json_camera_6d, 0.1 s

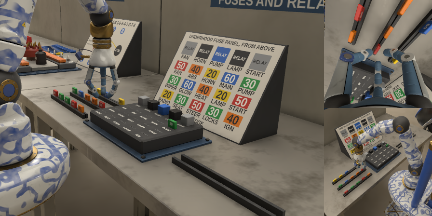R -196 -50 1198, -3 96 28, 80 -15 58, 30, tips 0 -23 146, 20 12 146, -20 12 146. Base. Camera 1258, 3 -96 -29
{"arm": {"position": [-0.196, -0.050, 1.198], "rotation": [-0.594, -0.245, 0.766, 0.804, -0.146, 0.577], "gripper": 0.030, "thumb": [0.000, -0.023, 0.146], "index": [0.020, 0.012, 0.146], "middle": [-0.020, 0.012, 0.146]}, "base": [0.000, 0.000, 0.000]}

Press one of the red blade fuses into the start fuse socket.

{"arm": {"position": [-0.196, -0.048, 1.198], "rotation": [-0.594, -0.246, 0.766, 0.804, -0.146, 0.577], "gripper": 0.031, "thumb": [0.000, -0.023, 0.147], "index": [0.019, 0.011, 0.146], "middle": [-0.020, 0.012, 0.147]}, "base": [0.000, 0.000, 0.000]}
